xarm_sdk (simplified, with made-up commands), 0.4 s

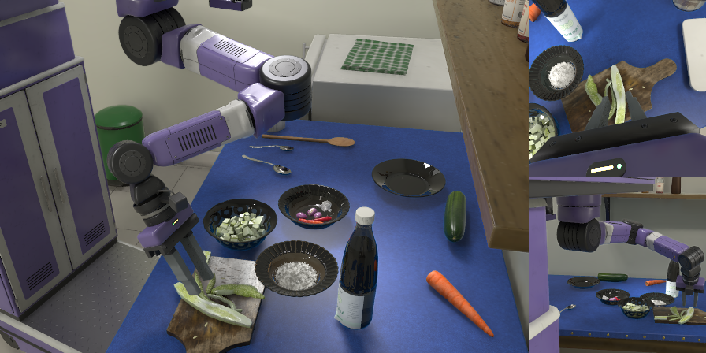R 651 -359 80, 47 1 -88, 3 -100 0, 35. Camera 1119 -959 775, -40 75 -53, 88 47 -1
arm.set_servo_cartesian([650.7, -359.1, 79.6, 179.8, -28.3, 1.9])
arm.set_gripper_position(270)

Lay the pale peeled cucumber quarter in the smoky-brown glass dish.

arm.set_servo_cartesian([659.9, -362.4, 60.6, 179.8, -28.3, 1.4])
